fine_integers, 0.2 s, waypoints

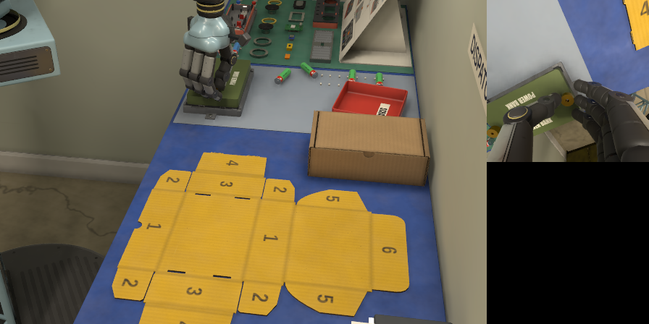R 513 -78 891, 0 0 -100, -89 -45 0, 23, tips 0 -24 177, 30 19 177, 0 22 178, -30 19 177. Base. Camera 15 -1348 1610, 34 75 -57, 91 -41 0
51328,-7779,89132,26774,-16402,2,2296,0,-2400,17650,3034,1863,17683,0,2227,17834,-3034,1887,17730,0,0,0

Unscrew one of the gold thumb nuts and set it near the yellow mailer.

51297,-7682,89100,24843,-19201,12,2498,0,-2543,17597,3034,2027,17675,0,2208,17817,-3034,2142,17730,15,0,1
